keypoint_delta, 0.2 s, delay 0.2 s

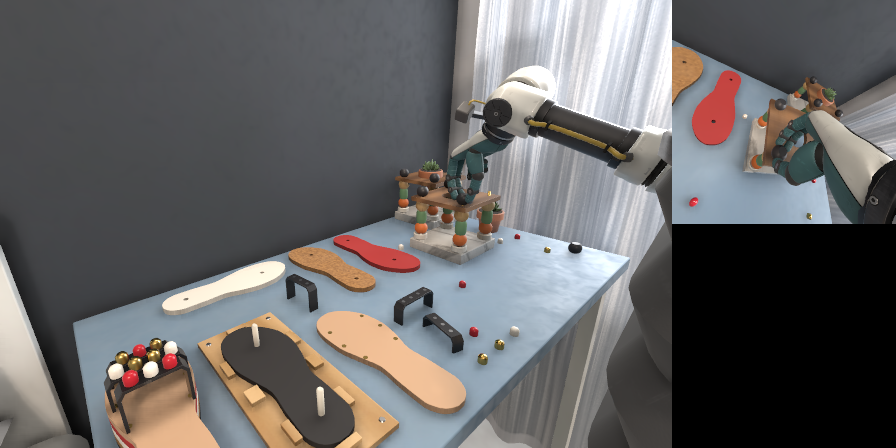R 258 197 710, -1 100 0, -33 0 95, 17, tips 16 31 124, 24 64 125, 6 63 124, -10 41 57, -21 41 52. Base. Camera 346, -1 33 94, 100 4 0

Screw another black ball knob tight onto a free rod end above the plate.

R499501501475500516526501483t501510497i499494498m500497499r500502499l500500500 B500500500
